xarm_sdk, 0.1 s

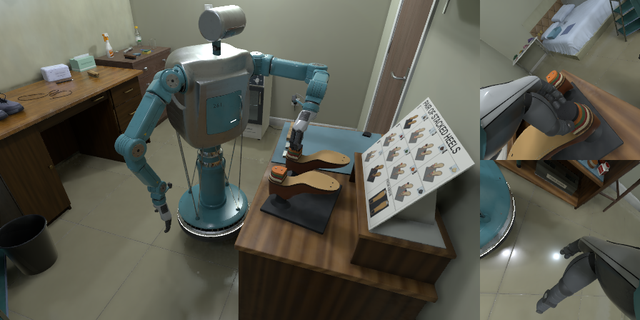R 108 -384 426, -49 -14 -86, 86 4 -50, 96, tips 15 -12 123, 21 106 124, 4 106 125. L 559 58 925, 0 -1 -100, -37 93 -1, 36, tips 16 -18 125, 24 -70 125, 6 -70 125. Base. Camera 1152 -711 1476, -65 52 -55, 62 78 1
right.set_servo_cartesian([107.6, -383.8, 425.9, -149.6, 5.7, 96.1])
right.set_gripper_position(850)
right.move_thumb(15.0, -12.1, 123.0)
right.move_index(21.2, 105.7, 124.2)
right.move_middle(4.1, 106.4, 125.3)
left.set_servo_cartesian([559.1, 57.9, 925.1, -179.3, 0.0, -158.0])
left.set_gripper_position(323)
left.move_thumb(15.5, -18.4, 124.6)
left.move_index(24.1, -70.0, 125.3)
left.move_middle(6.3, -69.8, 124.8)
base.move(0.0, 0.0, 0.0)

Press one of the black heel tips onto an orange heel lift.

right.move_thumb(15.0, -12.0, 123.1)
right.move_index(21.2, 105.6, 124.3)
right.move_middle(4.0, 106.3, 125.3)
left.set_servo_cartesian([559.2, 58.1, 924.3, -179.3, -0.1, -158.0])
left.set_gripper_position(192)
left.move_thumb(17.2, -38.4, 120.4)
left.move_index(22.6, -60.0, 122.9)
left.move_middle(5.7, -62.0, 122.5)
